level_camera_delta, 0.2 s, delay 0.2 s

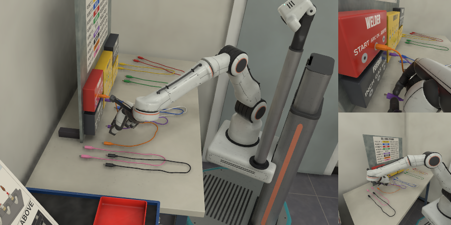R -141 866 1167, -51 86 5, 9 -1 100, 0, tips 24 53 154, 26 80 156, 9 64 89, -14 61 79, -31 59 72. Base. Camera 918, 6 55 84, 99 -11 0

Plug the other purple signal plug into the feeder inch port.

R488505502499499500501t502512495i502488494m500500500r499500500l501500500 B500500500
